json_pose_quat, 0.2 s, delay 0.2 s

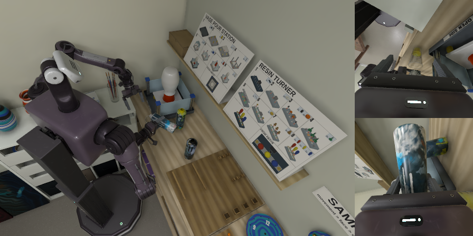R 471 -188 144, 98 -21 -3, 0 13 -99, 64. L 481 30 162, -18 -47 -86, 97 -22 -8, 110. Base. Camera -219 -591 1174, 58 25 -78, 50 -86 9
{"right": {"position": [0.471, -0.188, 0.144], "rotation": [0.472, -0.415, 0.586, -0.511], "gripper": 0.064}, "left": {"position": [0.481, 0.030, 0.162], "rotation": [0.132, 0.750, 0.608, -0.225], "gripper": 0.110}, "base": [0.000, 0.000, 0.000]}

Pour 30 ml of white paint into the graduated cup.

{"right": {"position": [0.471, -0.188, 0.142], "rotation": [0.477, -0.409, 0.592, -0.504], "gripper": 0.054}}
